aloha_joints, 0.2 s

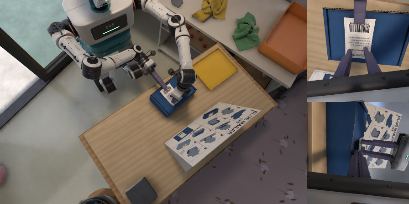R joints 103 -6 -116 106 -157 88 30, 534 114 102, 95 18 -26, 26 5 97, 0. L joints 104 10 -100 40 -73 93 -128, 624 132 101, 2 -6 -100, -39 92 -7, 35. Torso joints 210. Base. Camera 828 -196 1113, -23 20 -95, 52 85 5
[1.812, 0.181, -1.750, 0.699, -1.267, 1.620, -2.233, 0.27, 1.798, -0.112, -2.021, 1.846, -2.746, 1.542, 0.524, 0.00, 0.210, 0.000, 0.000, 0.000]

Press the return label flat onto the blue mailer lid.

[1.801, 0.184, -1.751, 0.699, -1.265, 1.613, -2.237, 0.27, 1.798, -0.113, -2.021, 1.847, -2.746, 1.544, 0.525, 0.00, 0.209, 0.000, 0.000, 0.000]
